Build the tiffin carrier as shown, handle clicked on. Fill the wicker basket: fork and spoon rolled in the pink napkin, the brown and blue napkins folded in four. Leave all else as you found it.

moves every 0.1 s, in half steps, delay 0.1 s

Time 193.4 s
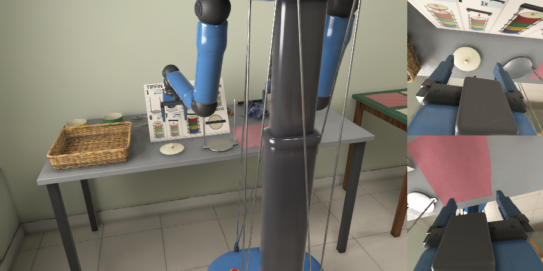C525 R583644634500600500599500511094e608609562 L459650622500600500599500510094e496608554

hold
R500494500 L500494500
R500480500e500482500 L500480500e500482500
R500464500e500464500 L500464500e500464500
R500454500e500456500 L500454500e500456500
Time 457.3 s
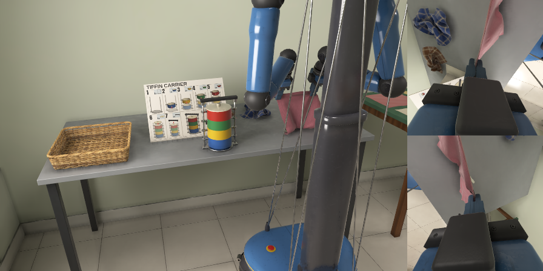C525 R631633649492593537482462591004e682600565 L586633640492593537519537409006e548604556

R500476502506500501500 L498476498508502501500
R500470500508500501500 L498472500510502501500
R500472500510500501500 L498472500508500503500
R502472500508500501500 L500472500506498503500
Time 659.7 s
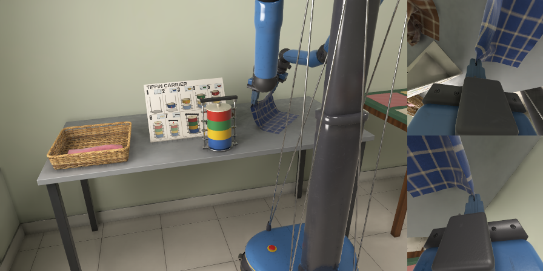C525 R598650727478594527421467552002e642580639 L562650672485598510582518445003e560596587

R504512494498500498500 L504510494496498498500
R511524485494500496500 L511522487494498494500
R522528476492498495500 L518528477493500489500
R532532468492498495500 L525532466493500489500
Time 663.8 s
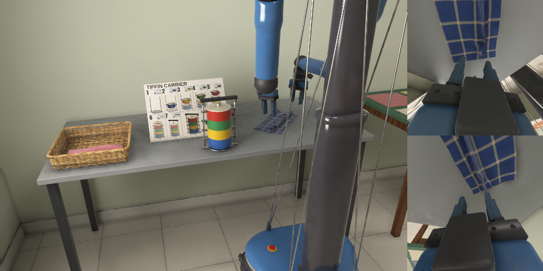C525 R627661699496600505432494573045e654592621 L581661657509599492568488427045e561596583

R500542500e500538500 L500540500e500538500
R500548500e500540502 L500548500e500542500
R500546500e500540502 L500548500e500540502
R500538500e500540500 L500538500e500540500
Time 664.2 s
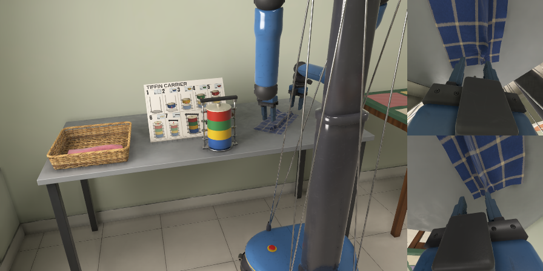C525 R627671699496600505432494573045e654599622 L581671657509599492568488427045e561603583

R500524500e500538500 L500522500e500538500
hold
hold
hold
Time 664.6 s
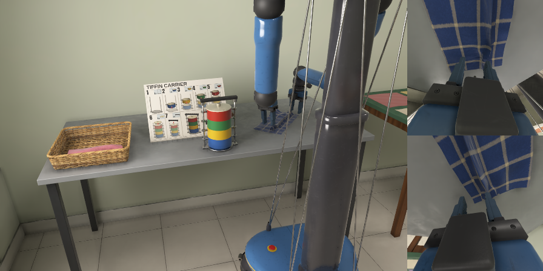C525 R627675699496600505432494573045e654606621 L581675657509599492568488427045e561611583

hold
hold
R489500509498492500485 L508502495502490504481
R479500516496484498500 L515504489505482508500
R474500520496480496500 L515504487507480509500
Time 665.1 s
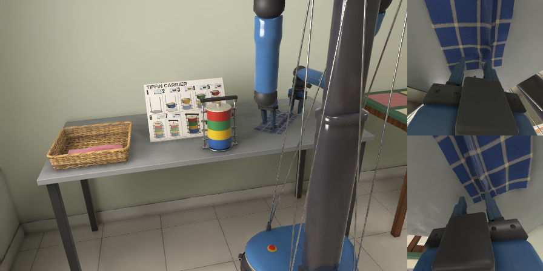C525 R626675700496600504430495571045e653605623 L581675656508599493570489429045e561610582

R476502520496480496500 L515504487507480509500
R476502520496480498500 L515502487507480509500
R477502518498482498500 L515502487505482508500
R485500511500488498500 L509502493504488504500
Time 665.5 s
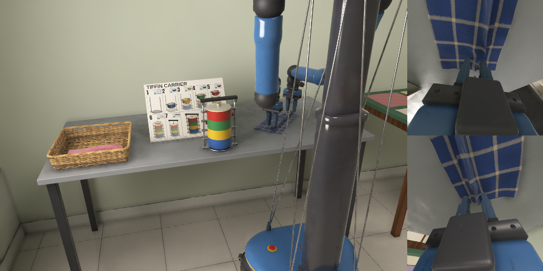C525 R621676705499600500420499560030e649601631 L585676653502600499580498441026e560611578

R496500504
hold
hold
R500512500500500500504 L500512500500500500504
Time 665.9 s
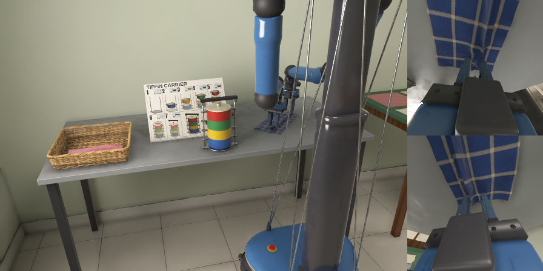C525 R619676706500600500417500555030e647599633 L586676652500600501584501445026e560611577

R498524502 L498526502
R498526502 L498528502
R498522500 L500522500
R500516498 L500514500
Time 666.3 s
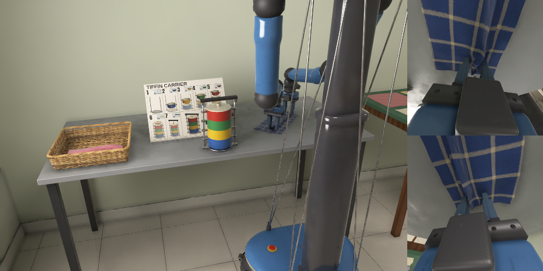C525 R619680706500600500417500555034e647598635 L585680653500600501584501445030e561611577

R500508500500500502506 L500508500500500500506
R502502500 L500504498
R504502498500500500506 L502504496500500500507
R504502496 L504504496
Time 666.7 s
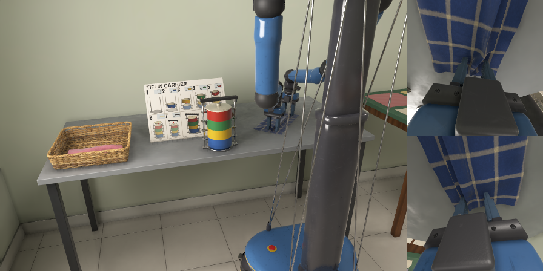C525 R619682706499600500417499555045e646598636 L586682653500600501584501445041e561611578

R506502496500500500507 L506504494500500500506
R506502496 L506504494
R506502494500500500506 L506504494500500500506
R508502495 L506504494
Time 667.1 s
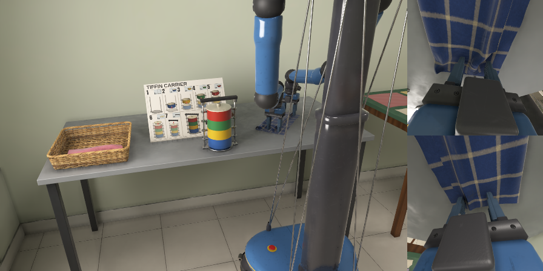C525 R619682706499600501417499555052e647598635 L587682652500600501584501445048e561611577

R508502495498500500506 L506504494500500500507
R506502494 L506504494
R506502496500500500506 L506504494500500502506
R508502497 L505504492
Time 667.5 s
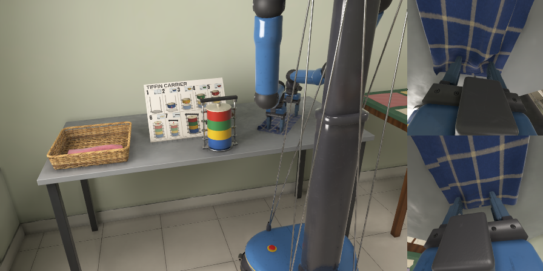C525 R621682705499600500417500555070e648599634 L588682651500600501584500445066e561611577

R508502497 L504504494
R506502496 L504504494
R504502496 L504504496
hold
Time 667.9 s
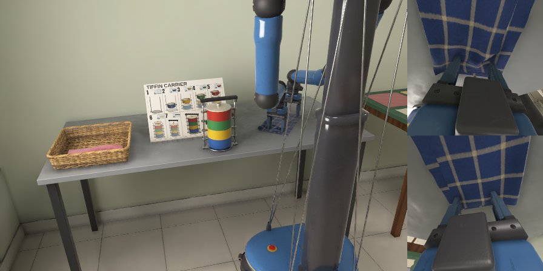C525 R622682704499600500417499555070e649600632 L589682650499600500584501445066e561611577

L500504498
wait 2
R500494500 L500496498
R500484498500502500500 L500486498500502500500
R500476498500506500500 L500478500500504500500
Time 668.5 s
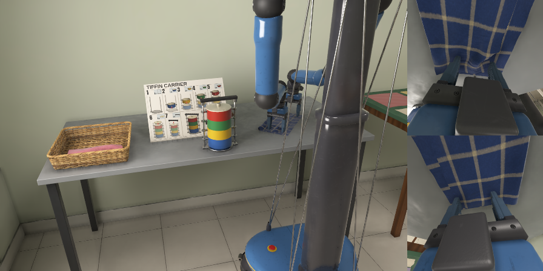C525 R622681704500600500417500555070e649600632 L589681650499600500584501445066e561611577

R500474494500510500500 L502474500500510500500
R501478490500520500500 L502480500500520500500
R501482488500530500500 L502486502500530500500
R501486488500536500500 L504490502500536500500
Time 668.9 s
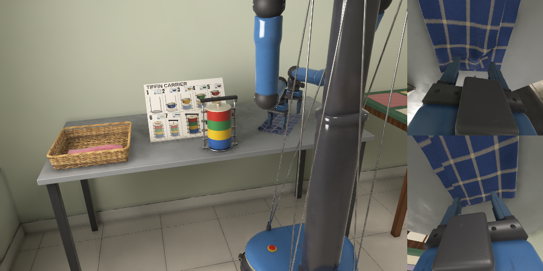C525 R622676702500600500424499565070e650602629 L590677650500600500577501436066e561611576

R501488486500536500475 L504490502500538500470
R501488486500536500500 L504492502500536500500
R499486486500536500500 L504492502500536500500
R499486484498536500500 L504490502500536500500
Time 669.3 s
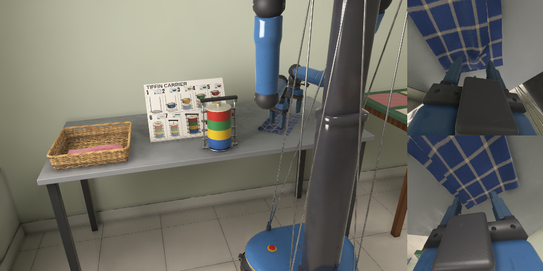C525 R623673699500600501445499583070e651604625 L590675651500600500556501417051e561611577

R501488484498536500500 L504490502500536500500
R501488486500536500500 L506490502500536500500
R501488486500536500500 L506490502500536500500
R501486486500536500500 L504490502500536500500
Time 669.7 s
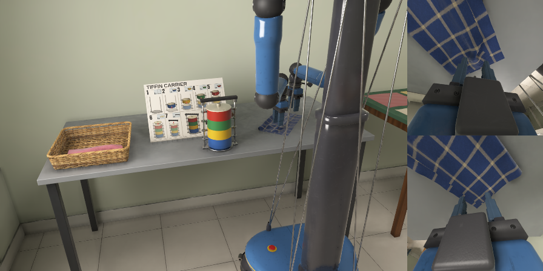C525 R623670696500600500470500595045e652605622 L591673652500600501531501405036e561611577

R499486486500536500500 L504492502500536500500
R499488484500536500500 L504492502500536500500
R501488486500534500500 L504490502500534500500
R501486486498534500500 L504490504500536500500
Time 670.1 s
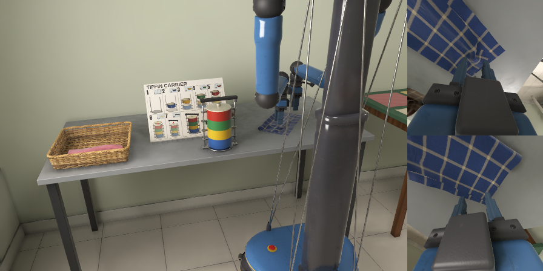C525 R623668693500600501497499600045e653606619 L592671652500600500504500400036e561611578

R501486486498536500500 L504492502500536500500
R501488486500536500500 L504492502498536500500
R501488484500536500500 L504490502498536500500
R501486486500536500500 L504490502500536500500
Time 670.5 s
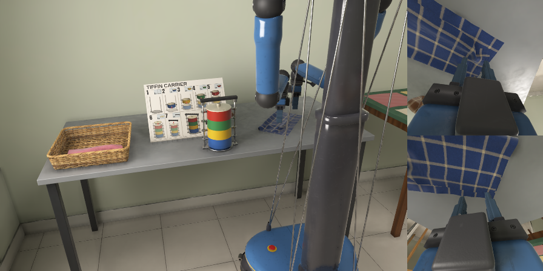C525 R623665690500600500524500597045e653607616 L593669653500600500476500403036e562611579

R501486486500536500500 L504492500500534500500
R501490486498532500500 L504492502500532500500
R501490488498526500500 L504492502500528500500
R501492492500520500500 L502494502500520500500
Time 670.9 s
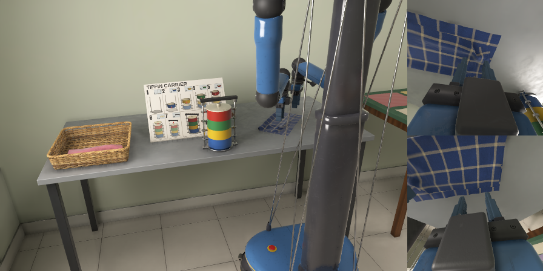C525 R623662687500600500548501588045e654608614 L594667653500600500452500412036e562611580

R498494496500514500500 L502496502500514500500
R498498496500508500500
R500498498
hold
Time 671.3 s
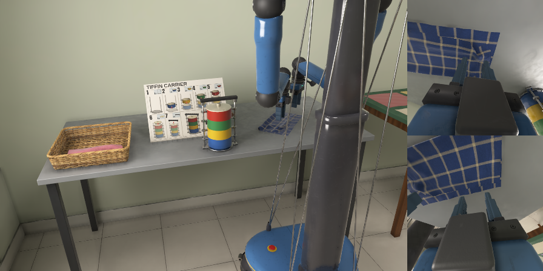C525 R623661686500600500556500583045e655608613 L594666654500600500445500417036e563611580

hold
L500500500500494500497
L500502498500486500497
L502506498500478500500
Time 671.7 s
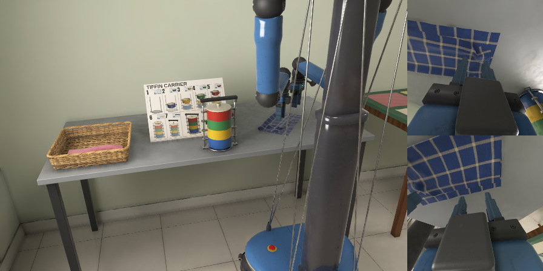C525 R623661686500600500556500583045e655608613 L594666654500600500448500415036e563611580

R500500500 L502508498500472500500
L502508500500468500500
L502510498500466500500
L502510498500464500500
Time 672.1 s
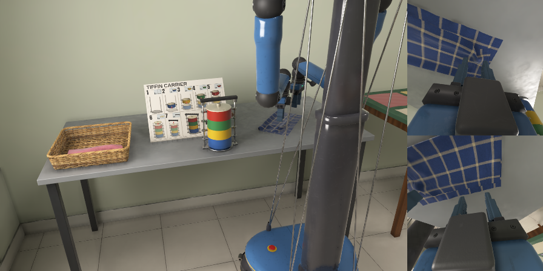C525 R623661686500600500556500583045e655608613 L595668653500600500468500405033e563611580

L502508498500464500500
L502508500502464500500
L502508500500466500500
L502510498500466500500
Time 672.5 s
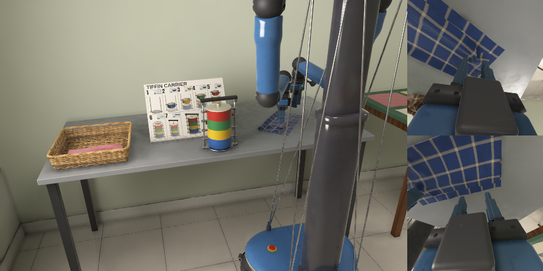C525 R623661686500600500556500583045e655608613 L595670653500600500491500400033e563611580

L502510498500464500500
L502510498500464500500
L504508500500466500500
L502510498500468500500
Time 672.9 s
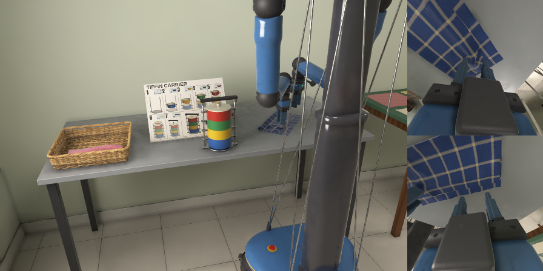C525 R623661686500600500556500583045e655608613 L596673653500600500522500402033e563611580

L502514498500474500500
L502520498500486500500
L500524500
L500526500
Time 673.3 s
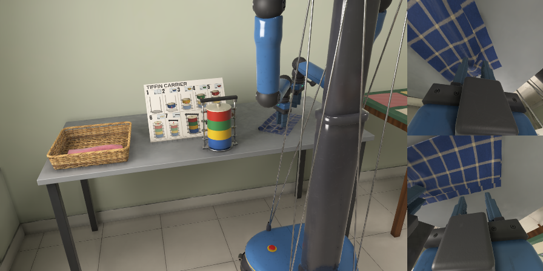C525 R623661686500600500556500583045e655608613 L596676653500600500536500407033e563611580

L500522500500500500500
L500516500
L500512500
hold
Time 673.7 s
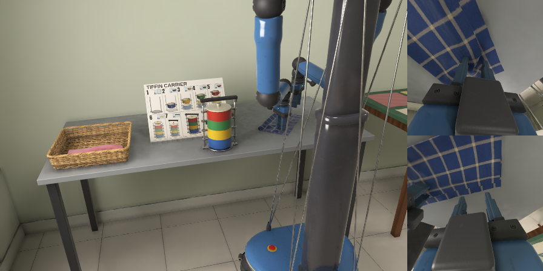C525 R623661686500600500556500583045e655608613 L596681653500600500537500407033e563611581

hold
L500500500500500500491
hold
hold
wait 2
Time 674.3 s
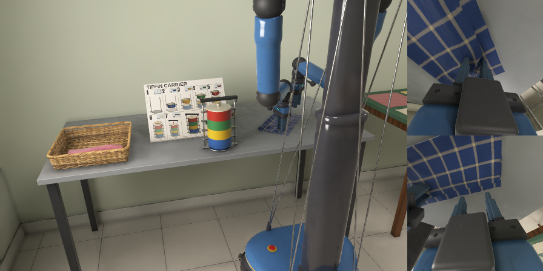C525 R623661686500600500556500583045e655608613 L596681653500600500537500407028e563610581

hold
L500498498500500500490
hold
L500500500
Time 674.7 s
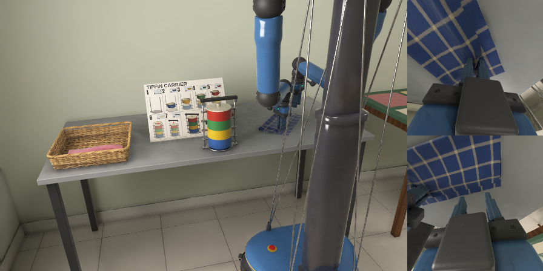C525 R623661686500600500556500583045e655608613 L596681653500600500537500407014e563611581

L500500500500500500493
hold
hold
hold
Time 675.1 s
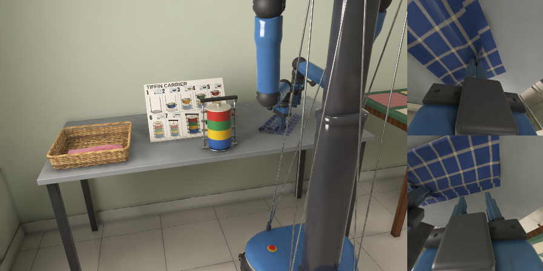C525 R623661686500600500556500583045e655608613 L596681653500600500537500407004e563611581

L500500500500500500495
hold
hold
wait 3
L500490500
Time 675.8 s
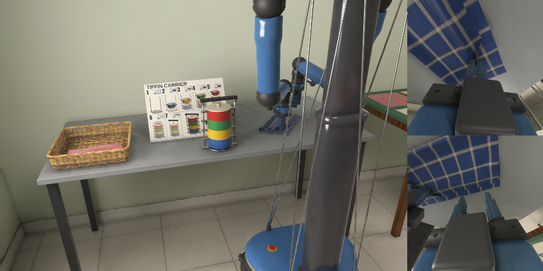C525 R623661686500600500556500583045e655608613 L596681653500600500537500407002e563610581

L502478500
L506474498
L510478497
L512492497
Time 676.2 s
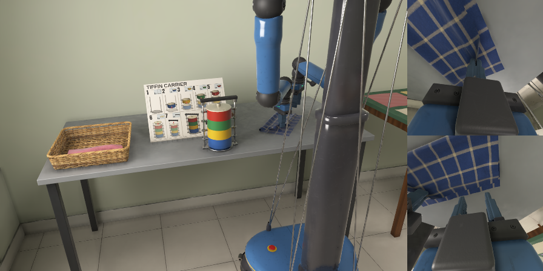C525 R623661686500600500556500583045e655608613 L597677653500600500536500407002e563611581

L512506499
L508518501
L504522500498500500510
L502518498500500498507
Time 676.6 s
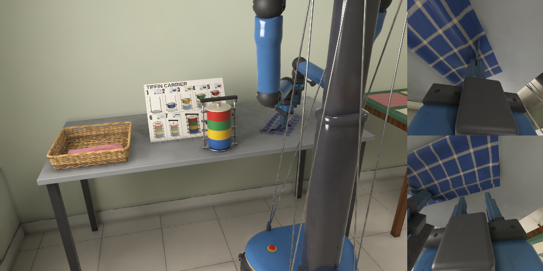C525 R623661686500600500556500583045e655608613 L599678652500600500537500407002e564610582

L502510496500500498510
L502508494500500500500
L502508496
L500506496
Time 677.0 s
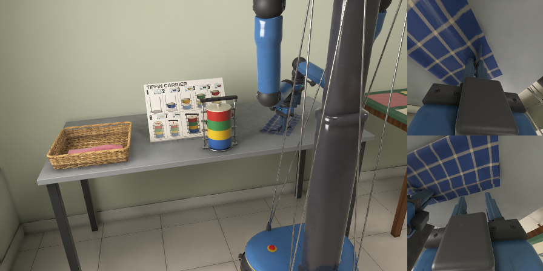C525 R623661686500600500556500583045e655608613 L600682652500600499536499407012e564610582

L500504496500500500507
L500504496
L500504494500500500507
L503504492
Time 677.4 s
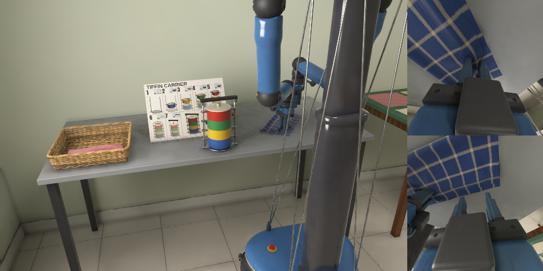C525 R623661686500600500556500583045e655608613 L600682651500600500536500407025e564610581

L503504492498500500507
L503504490
L503504490500500500508
L501504488
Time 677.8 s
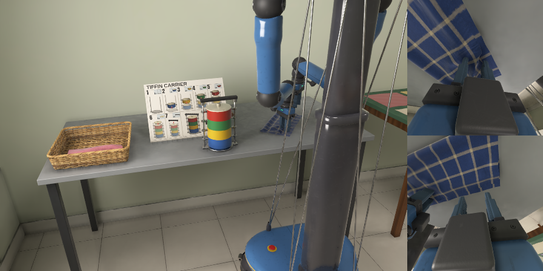C525 R623661686500600500556500583045e655608613 L601682650500600499536499407039e564611581

L501504490500500500507
L503504490
L503504490498500500507
L503504490
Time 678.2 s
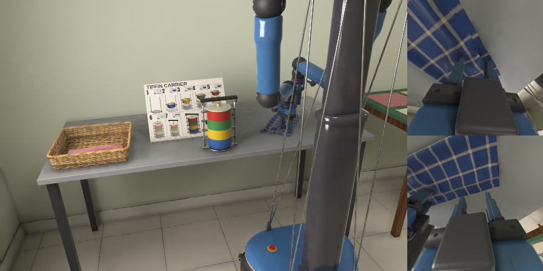C525 R623661686500600500556500583045e655608613 L601682648500600500536500407053e563611579

L503504490
L501504492
L500504494
hold
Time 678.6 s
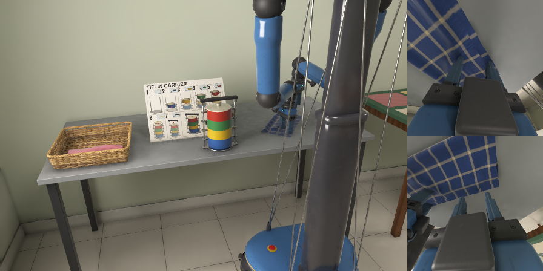C525 R623661686500600500556500583045e655608613 L602682647500600499536499407054e563611578

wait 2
L498496496
L498486496500500500496
L494478504500502500500
L483474513500506500500
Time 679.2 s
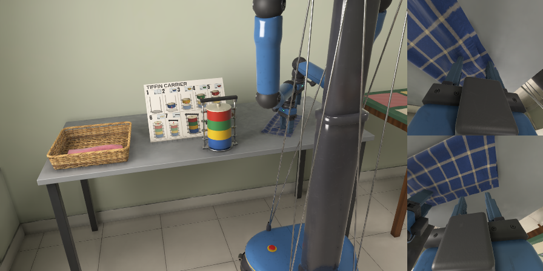C525 R623661686500600500556500583045e655608613 L602681646500600499536499407054e562611578

L470474522500518498500
R500500500500500500505 L462478527500530498500
R501504492500496500500 L455480535502534498500
R501508484502494502500 L451480536502536498500
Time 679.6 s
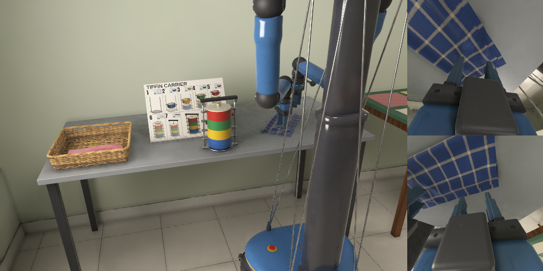C525 R623661686499600500556500583045e655608613 L596675650502600499524499403050e562611578

R502512474504490506500 L451482536500536498500
R503516464503486508500 L457482539500536498500
R497518460504486506500 L471486546502536498500
R489518461504490504500 L488490551500536498500
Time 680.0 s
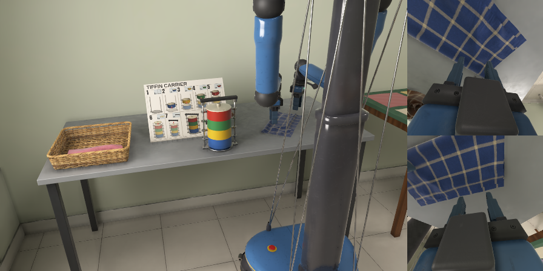C525 R623664681496600502549501587050e657610606 L586671659504600499497499400050e562610583

R481518464502494502500 L508494559500534498500
R476516468 L520498560500532498500
R474514470 L524498554500530498500
R474512470 L523498546500526498500
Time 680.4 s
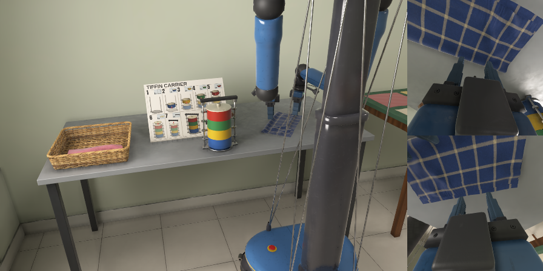C525 R620667673494600503545500590050e660611600 L586670671505600498471500404050e564608595

R480510474 L518498533500518498500
R487506485 L512498523500512498500
R492502493
L502500502500502500500
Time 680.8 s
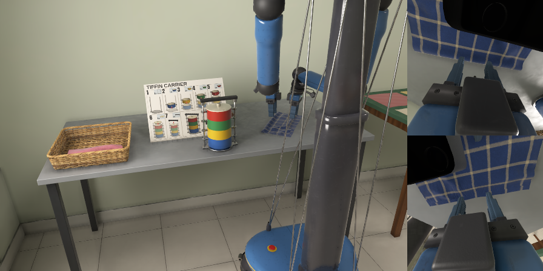C525 R616670668494600503545500589050e660611597 L590670679506600497458500409050e567604604

L500500500
hold
R500502500500500500496 L500502500500500500496
R498514500 L500514500
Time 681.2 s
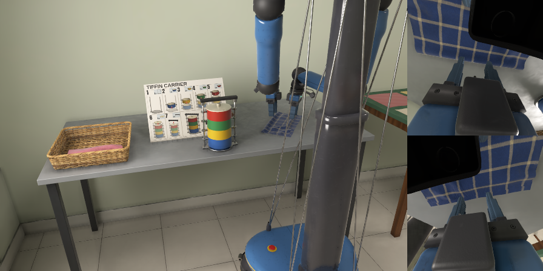C525 R615670667494600503545500589050e660611597 L590670680506600497456500410050e567604604

R494528502500502500500 L500528500
R494538502 L500538500
R498540502 L500540502
R500534500 L500534500
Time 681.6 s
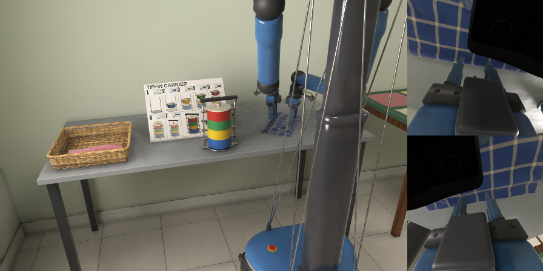C525 R614674668494600503545500589046e659611598 L590674679506600496456500410050e567604605

R500526500 L500526498
R500516498 L500518498
R500510498 L500510500
hold
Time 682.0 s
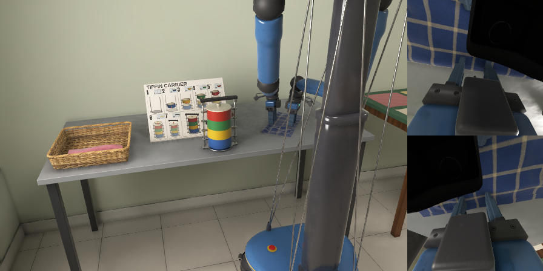C525 R614681668494600503545500589046e659611599 L590682680506600497456500410046e567603607

hold
hold
R500502500500500500492 L500504500500502500492
hold
